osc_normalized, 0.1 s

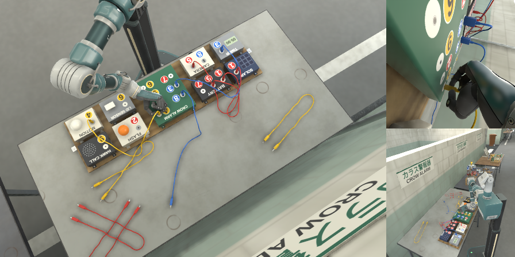R 238 -418 50, 61 -61 -51, 70 71 -1, 0, tips 13 37 105, 18 57 109, 7 45 63, -10 43 56, -22 42 51. Base. Camera 512 -670 1187, -9 22 -97, 91 40 0

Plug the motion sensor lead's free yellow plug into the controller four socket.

[-0.001, 0.000, -0.009, -0.005, -0.006, 0.000, 1.00, 0.000, 0.000, 0.000, 0.000, 0.000, 0.000, 0.000, 0.000, 0.000, 0.000, 0.000, 0.000, 0.000, 0.000, 0.000, 0.000, 0.000, 0.000]
